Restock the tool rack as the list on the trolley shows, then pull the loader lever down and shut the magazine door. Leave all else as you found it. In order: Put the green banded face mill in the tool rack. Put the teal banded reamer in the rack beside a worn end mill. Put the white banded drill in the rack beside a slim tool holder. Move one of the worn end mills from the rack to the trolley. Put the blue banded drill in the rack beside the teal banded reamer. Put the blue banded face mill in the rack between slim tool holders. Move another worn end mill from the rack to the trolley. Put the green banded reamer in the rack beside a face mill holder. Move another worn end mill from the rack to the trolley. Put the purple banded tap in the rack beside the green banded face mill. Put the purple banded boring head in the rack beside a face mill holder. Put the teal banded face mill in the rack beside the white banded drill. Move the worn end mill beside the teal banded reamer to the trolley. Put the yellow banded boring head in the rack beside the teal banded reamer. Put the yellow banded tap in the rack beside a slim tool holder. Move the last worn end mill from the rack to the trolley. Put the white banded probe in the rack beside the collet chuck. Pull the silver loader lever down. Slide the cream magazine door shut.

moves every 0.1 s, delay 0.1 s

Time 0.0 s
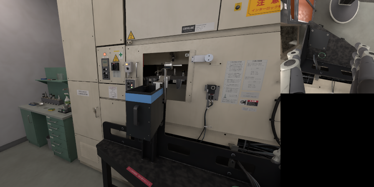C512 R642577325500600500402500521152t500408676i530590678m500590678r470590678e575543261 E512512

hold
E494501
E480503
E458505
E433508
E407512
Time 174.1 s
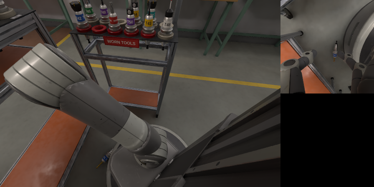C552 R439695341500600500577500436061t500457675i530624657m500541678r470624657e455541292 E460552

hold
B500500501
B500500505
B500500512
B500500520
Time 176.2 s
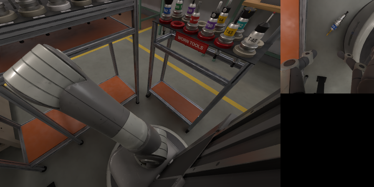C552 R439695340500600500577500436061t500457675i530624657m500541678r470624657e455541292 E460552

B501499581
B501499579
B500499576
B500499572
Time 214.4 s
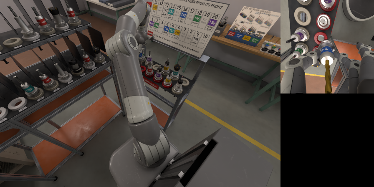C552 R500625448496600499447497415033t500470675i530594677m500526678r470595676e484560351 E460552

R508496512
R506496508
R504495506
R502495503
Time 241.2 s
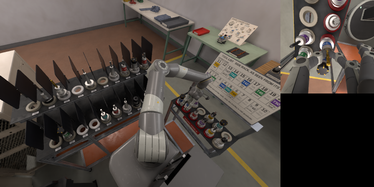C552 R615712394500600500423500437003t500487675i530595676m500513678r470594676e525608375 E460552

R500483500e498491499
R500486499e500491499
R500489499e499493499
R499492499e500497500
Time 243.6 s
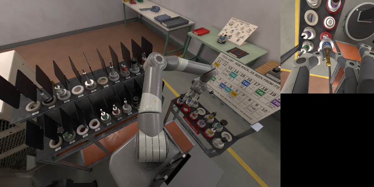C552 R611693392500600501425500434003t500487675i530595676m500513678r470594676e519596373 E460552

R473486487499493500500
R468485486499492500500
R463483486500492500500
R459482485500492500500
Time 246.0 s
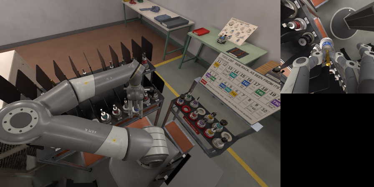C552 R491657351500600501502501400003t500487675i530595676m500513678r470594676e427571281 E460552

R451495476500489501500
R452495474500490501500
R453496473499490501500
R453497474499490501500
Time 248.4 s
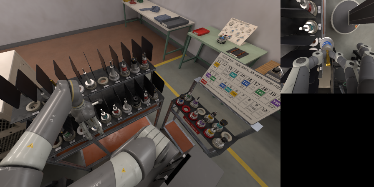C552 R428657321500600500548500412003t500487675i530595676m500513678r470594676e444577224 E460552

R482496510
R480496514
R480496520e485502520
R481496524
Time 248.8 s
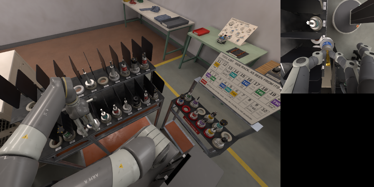C552 R420657326501600500549499413003t500487675i530595676m500513678r470594676e440576229 E460552

R484496525
R487497524
R491500519
R493505514
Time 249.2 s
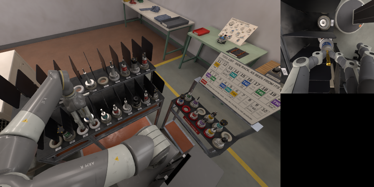C552 R413658337501600500549499413003t500487675i530595676m500513678r470594676e433577240 E460552

R495511509
R497515506501500501500
R499520503e492515502
R501524501
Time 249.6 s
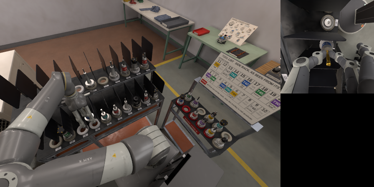C552 R410665341500600500549500413003t500487675i530595676m500513678r470594676e429580245 E460552

R501525500
R501523500
R501520500
R501516499
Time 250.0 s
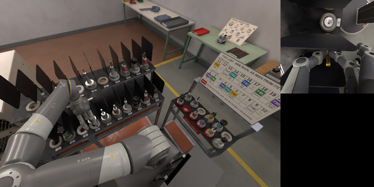C552 R410678341500600500549500413003t500487675i530595676m500513678r470594676e426587245 E460552

R501512499
R501509500
R501506500
R501508500t500518491m500470484
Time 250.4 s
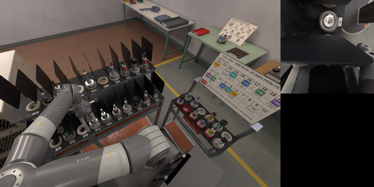C552 R411685341500600500549500413003t500487675i530595676m500513678r470594676e424591246 E460552

Rt500506498m500489496
Rt500499500m500501500
Rt500498500m500502500
Rt500497500m500503500
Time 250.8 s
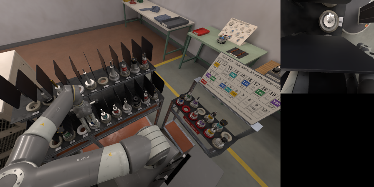C552 R410686341500600500549500413006t500485676i530595676m500514678r470594676e424592246 E460552

Rt500497500m500504500
Rt500492500i500514492m500507500r500514493
Ri500522487r500520489
Ri500523486r500522486
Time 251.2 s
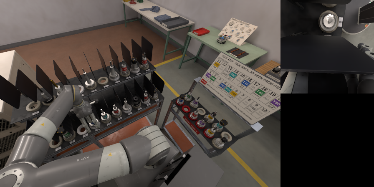C552 R410686341500600500549500413016t500480676i530601673m500519678r470601673e424592246 E460552

Ri500516489r500516489
Rt500499500i500509492r500512491
Ri500505495
Ri500503497r500504497
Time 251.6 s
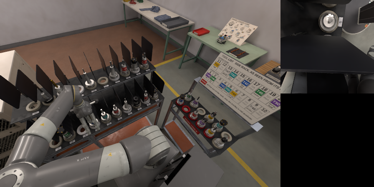C552 R410686341500600500549500413023t500476676i530621660m500522678r470622659e424592246 E460552

Ri500503497
Ri500503497
R501495500i500503497r500501499e500502499
R501486500i500503497
R500472500i500507494r500502498
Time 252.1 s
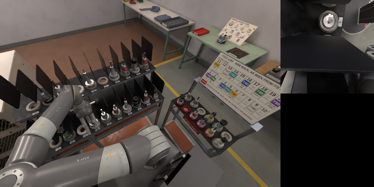C552 R411685341500600500549500413023t500476676i530618663m500522678r470623659e424592246 E460552

R500456500
R504447502e512472499
R510444504e512473501
R522453508499503500500t500499500m500501500r500503497e510476505
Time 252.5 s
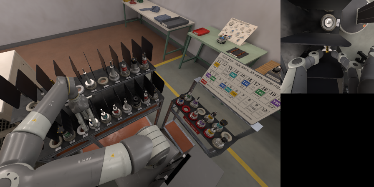C552 R411668341500600501549501413023t500476676i530624658m500522678r470623659e428583245 E460552

R538468515499508500500
R552483521500511499500t500497500m500503500
R560494523500512499500m500502500
R563499524500512500500t500497500m500503500e491499528
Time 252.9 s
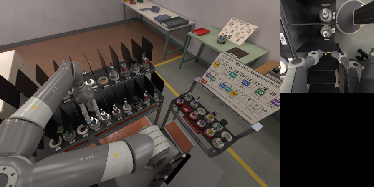C552 R426652347500600500540501408025t500475676i530625657m500523678r470622659e431574249 E460552

R564501525500512499500e489501534
R565501525500512499500t500497500m500503500e490500540
R565500524500512499500e492499546
R565500525500512499500t500497500m500503500e494499551
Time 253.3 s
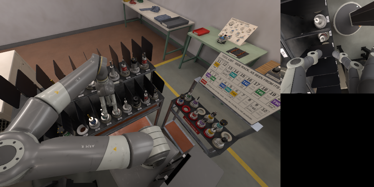C552 R454652358499600500523500403031t500472676i530625657m500526678r470622659e427573264 E460552

R564501525500512499500e498499556
R565501525500512499500t500497500m500502500e502499559
R565500525501512499500m500502500e507499561
R565500525501512499500t500497500m500503500e512499562
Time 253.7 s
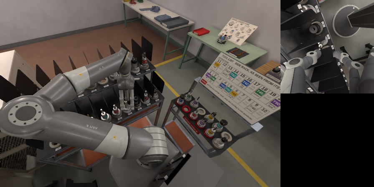C552 R482652368499600499505499400036t500469676i530625657m500529678r470622659e427571288 E460552

R564500525500512499500e518499563
R564500525500512499500t500497500m500503500
R565501525501512499500
R565500525501512498500t500497500m500502500
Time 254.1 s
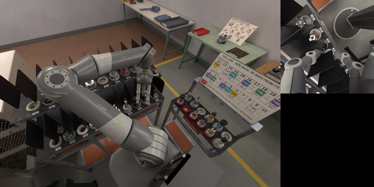C552 R510652379499600499487499401042t500466676i530625657m500532678r470622659e436570317 E460552

R565500525501512498500e539504555
R564501525501513499500t500497500m500502500e543507553
R564503525501513499500
R564506525501512499500t500497500m500503500
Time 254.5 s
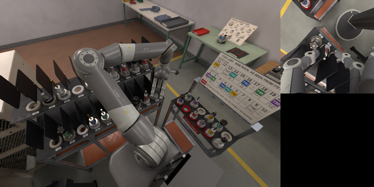C552 R538652390499600499469499405047t500464676i530625657m500534679r470622659e454570341 E460552

R563512525501512499500
R562520524501513499500t500497500m500503500e552519538
R559528523501514499500e551525535
R554536522501513499500t500497500m500503500e549528530
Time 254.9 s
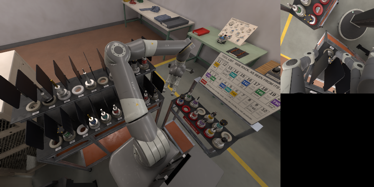C552 R566657400499600499451499413052t500461676i530625657m500536679r470622659e478575359 E460552

R549543520501513499500e546531525
R544550518502512499500t500497500m500503500e542534521
R540555516502512499500e539538518
R535555514501511499500t500497500m500503500
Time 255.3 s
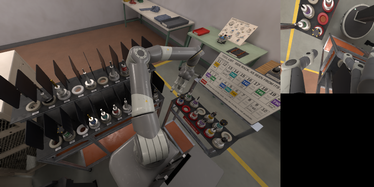C552 R588675408499600499435499424057t500458676i530625657m500539679r470622659e499588371 E460552

R530552513501510499500
R524543510502508499500
R516530507502506499500
R509517505501504499500
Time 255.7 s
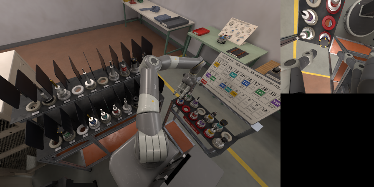C552 R602697413499600499425499434062t500456676i530625657m500542679r470622659e514602375 E460552

R503508502
R500502501501500500500
hold
hold
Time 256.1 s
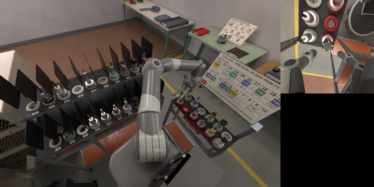C552 R604701415500600500423500437062t500456676i530625657m500542679r470622659e518605375 E460552

R499510500
R499521500
R500534500
R500540500
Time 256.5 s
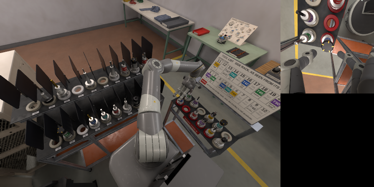C552 R604705415500600500423500437063t500456676i530625657m500542679r470622659e518608376 E460552

R500535500e501524501
R500524500t500505500m500495500r500502498
R499512500t500512500m500487500
Rt500512500
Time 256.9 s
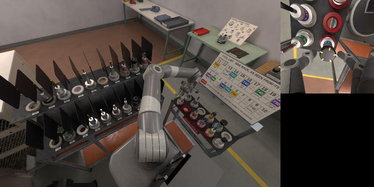C552 R604720415500600500423500437062t500456676i530625657m500541679r470622659e520617376 E460552

R500500500t500513500m500488500
Rt500502499m500495498
Rt500510496i500497503m500480493r500500499
Rt500520492i500493506m500465485r500497503
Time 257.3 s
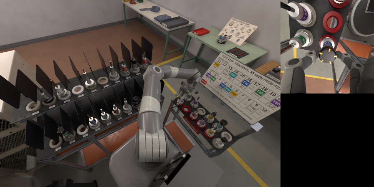C552 R604721415500600500423500437046t500465677i530625657m500534679r470621660e520618376 E460552

Rt500525491i500491508m500459483r500493505
Ri500492506m500461483r500493505
Rt500526491i500492506m500458483r500493505
Ri500493505r500492505
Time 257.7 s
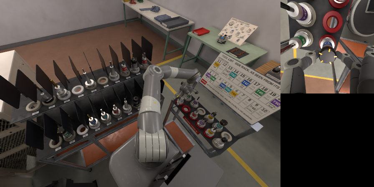C552 R604722415500600500423500437042t500467675i530614666m500532678r470613666e519618376 E460552

Rr500492505
R500496500r500492505
R500493500i500501499r500492504
R500486500
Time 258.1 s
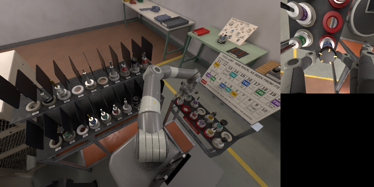C552 R604721415500600500423500437042t500467675i530606671m500532678r470604672e519618376 E460552

R500477500
R500465499r500495502
R500451499
R500442499
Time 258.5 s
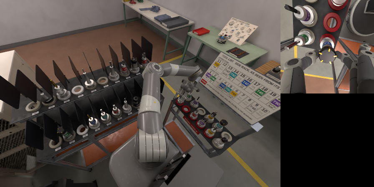C552 R604712414500600500423500437042t500466675i530603673m500532678r470597675e518613376 E460552

R498439498
R495446496499497500500
R492456495500495500500e490480497
R493468495500495500500e489486497
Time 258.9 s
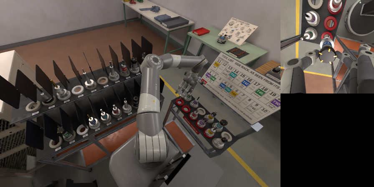C552 R602690414500600500424500434042t500466675i530603674m500532678r470595676e515599374 E460552

R494477497e495489498
R497487498e498492498
R499493498500499500500e502497500
Re502498500
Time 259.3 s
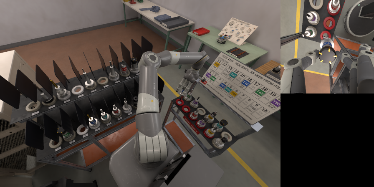C552 R601683413500600500427500432042t500466675i530603674m500532678r470595676e512595373 E460552

hold
R499493499500500500500
R497488498500499500500
R495480497500498500500
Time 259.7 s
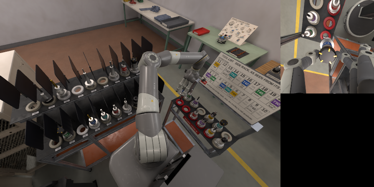C552 R600683413500600500427500431042t500466675i530603674m500532679r470595676e512595373 E460552

R492470495500496500500
R489460493500494500500
R485449491500492500500
R483440490500491500500
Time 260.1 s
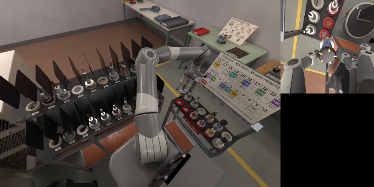C552 R597671411500600500433500426042t500466675i530603674m500532679r470595676e508588371 E460552

R481435490500490500500
R481433490499489500500
R480432491499489500500e486468481
R479432492500488500500e488469479
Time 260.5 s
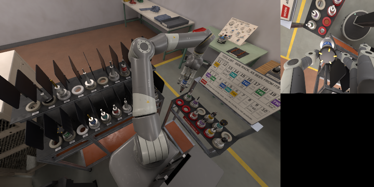C552 R589644407500600500445500416042t500466675i530603674m500532679r470595676e501573364 E460552

R478432493500487501500e491467476
R476433493499486501500e493467474
R468440493499486500500e486470473
R458449492500486500500e477473470
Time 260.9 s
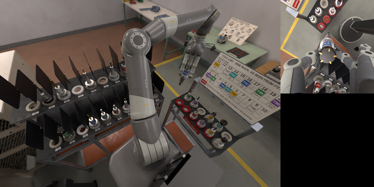C552 R579617404500600500463500407042t500466675i530603674m500532679r470595676e495560354 E460552

R447460490500486500500e468477468
R440470489499487501500e463482466
R437482488499488501500e461487465
R437489488499489501500e460491464
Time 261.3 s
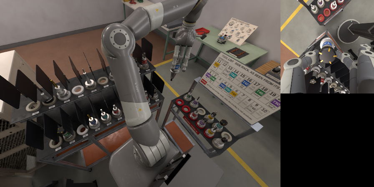C552 R556603400500600501482501402042t500466675i530603674m500532679r470595676e481551341 E460552

R436493488499489501500e461495464
R434494488499489500500e463497463
R433496488499488500500e466499461
R433496488499488501500e470500461
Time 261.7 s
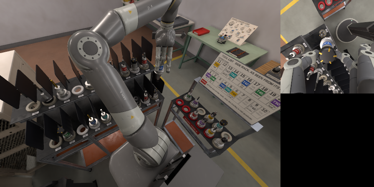C552 R528602395501600501499501400042t500466675i530603674m500532679r470595676e463549325 E460552

R434496488499489501500e474501461
R435495488499489500500e477501461
R434495487499488500500e481502462
R433495487499488501500e484502464
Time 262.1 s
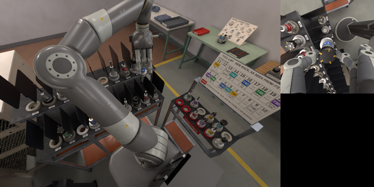C552 R499602389501600501516501401042t500466675i530603674m500532679r470595676e449550308 E460552

R433496488499488501500e487502466
R434496489499488500500e491501468
R434496489500488500500e494501471
R434495490500488501500e495501476
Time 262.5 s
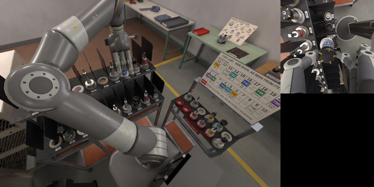C552 R471602384501600500533500406042t500466675i530603674m500532679r470595676e443552293 E460552

R436495497500489501500e498501488
R439496508499489501500e500501503
R446496524499493501500e501502522
R455496537500497501500e502504536
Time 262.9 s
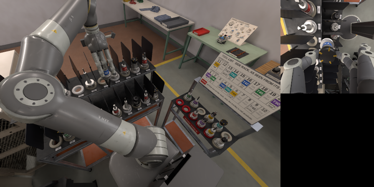C552 R444602385500600500548499412042t500466675i530603674m500532679r470595676e441553288 E460552

R466497541e504507541
R475499538e505509540
R484508528e501511528
R490518517e495513515
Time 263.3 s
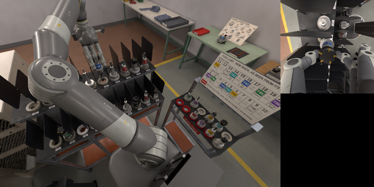C552 R430603401501600499549499413042t500466675i530603674m500532679r470595676e442557304 E460552

R495527508e489515503
R499532502e487515496
R501533500e487515494
R501530499e488515495
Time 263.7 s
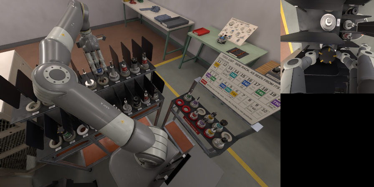C552 R428618405500600499549500413042t500466675i530603674m500532679r470595676e437563308 E460552

R501522499e491512496
R501515499e494508497
R501509499e496505498
R501511499t500521493i500505497m500466486e497503498
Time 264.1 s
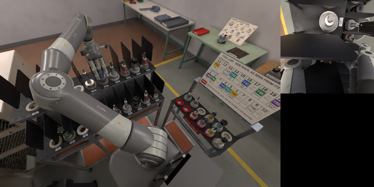C552 R428629405500600500549500413042t500466675i530603674m500532679r470595676e433569307 E460552

Rt500508498i500502499m500486496
Rt500499500i500499500m500501500
Rt500499500i500498501m500503500
Rt500498500m500504500
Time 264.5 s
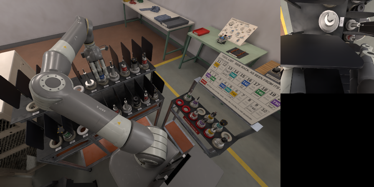C552 R428632405500600500549500413046t500464676i530603674m500533679r470595676e432570307 E460552

Rt500497500m500504500
Rt500491500i500510494m500509500r500513493
Rt500489500i500514491r500517491
Rt500493500m500505500r500517490
